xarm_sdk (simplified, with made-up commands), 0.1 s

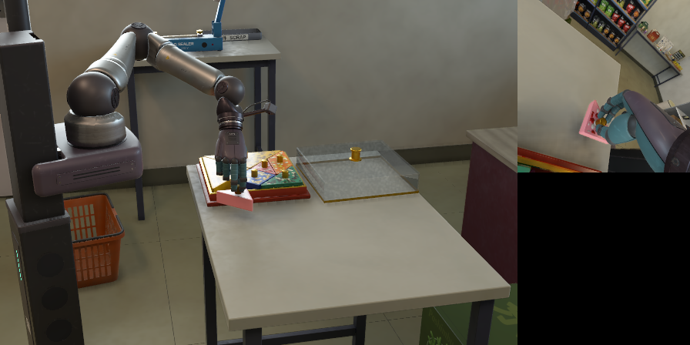R 362 -148 88, 0 1 -100, -40 -92 -1, 9, tips 15 37 124, 23 62 124, 4 61 121, -10 40 66, -21 39 60. Base. Camera -332 -1574 792, 43 82 -39, 88 -47 0
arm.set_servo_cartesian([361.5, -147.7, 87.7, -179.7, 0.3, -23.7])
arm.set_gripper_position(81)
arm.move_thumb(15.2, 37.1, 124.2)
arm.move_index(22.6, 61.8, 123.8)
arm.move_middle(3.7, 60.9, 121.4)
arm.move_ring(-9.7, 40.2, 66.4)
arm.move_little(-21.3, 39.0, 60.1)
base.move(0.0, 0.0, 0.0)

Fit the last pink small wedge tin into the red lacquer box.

arm.set_servo_cartesian([371.6, -120.3, 97.4, -179.7, 0.3, -12.7])
arm.set_gripper_position(0)
arm.move_thumb(15.2, 49.8, 120.1)
arm.move_index(21.3, 56.6, 122.3)
arm.move_middle(4.2, 55.1, 118.6)
arm.move_ring(-9.8, 40.5, 65.9)
arm.move_little(-20.9, 38.2, 59.6)
base.move(-0.1, 0.1, 0.0)
